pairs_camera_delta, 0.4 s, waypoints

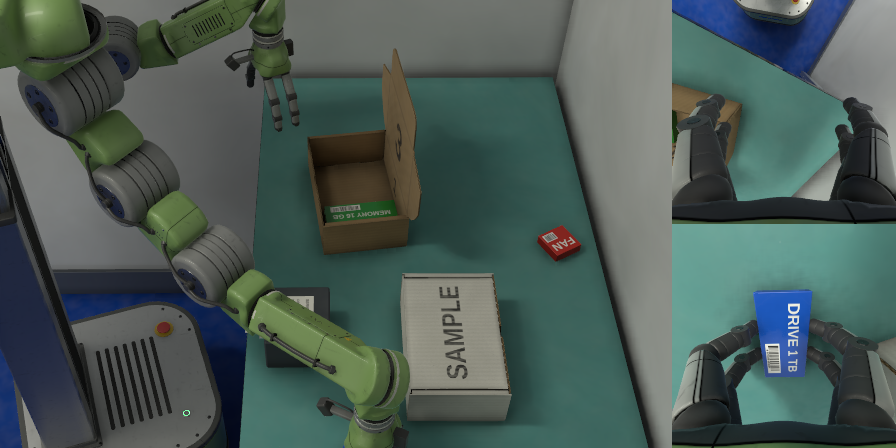R 55 380 1468, 0 68 73, 41 -67 62, 50, tips 18 -33 146, 18 33 146, -18 33 146, -18 -33 147. L -130 -251 1908, 0 67 74, -43 -67 61, 126, tips 18 74 146, 18 -74 147, -18 -74 146, -18 74 146. Base. Camera 1355, 0 -68 -74

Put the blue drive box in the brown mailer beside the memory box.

R: position x=+0 y=-29 z=-32 grip=-15 thumb thumb_x=+0 thumb_y=+10 thumb_z=-2 index index_x=+0 index_y=-15 index_z=-3 middle middle_x=+0 middle_y=-15 middle_z=-3 ring ring_x=+0 ring_y=+15 ring_z=-3 | L: position x=+0 y=+0 z=+0 thumb thumb_x=+0 thumb_y=-1 thumb_z=+0 middle middle_x=+0 middle_y=+0 middle_z=+0 ring ring_x=+0 ring_y=+0 ring_z=+0 | base forward=+0 left=+0 turn_left=+0.0
